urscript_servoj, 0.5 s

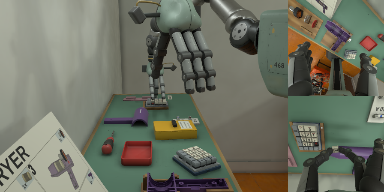R joints 22 128 -47 120 -56 21 38, 273 -576 92, 1 1 -100, 40 92 1, 14, tips 0 -17 144, 23 97 134, 0 14 146, -23 96 135. L joints 136 -2 -134 62 -77 60 -128, 607 66 303, 0 0 -100, 0 -100 0, 126, tips 0 76 145, 23 -74 147, 0 -74 147, -23 -74 147. Torso joints 632. Base. Camera 921 520 407, -46 -85 -25, -88 48 -2
servoj([0.3924, 2.2303, -0.8189, 2.0999, -0.9713, 0.3601, 0.6568]) # right
rq_move(228) # right
set_thumb([0.000, -0.017, 0.144]) # right
set_index([0.023, 0.097, 0.134]) # right
set_middle([0.000, 0.014, 0.146]) # right
set_ring([-0.023, 0.096, 0.135]) # right
servoj([2.3696, -0.0410, -2.3421, 1.0797, -1.3452, 1.0559, -2.2304]) # left
rq_move(0) # left
set_thumb([0.000, 0.076, 0.145]) # left
set_index([0.023, -0.074, 0.147]) # left
set_middle([0.000, -0.074, 0.147]) # left
set_ring([-0.023, -0.074, 0.147]) # left
set_torso([0.632])
set_base([0.000, 0.000, 0.0000])

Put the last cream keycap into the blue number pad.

servoj([0.4985, 2.1848, -0.9352, 1.9710, -1.0358, 0.3603, 1.3586]) # right
rq_move(235) # right
set_thumb([0.000, -0.016, 0.144]) # right
set_middle([0.000, 0.011, 0.145]) # right
set_ring([-0.023, 0.100, 0.131]) # right
set_base([0.000, 0.000, 0.0005])
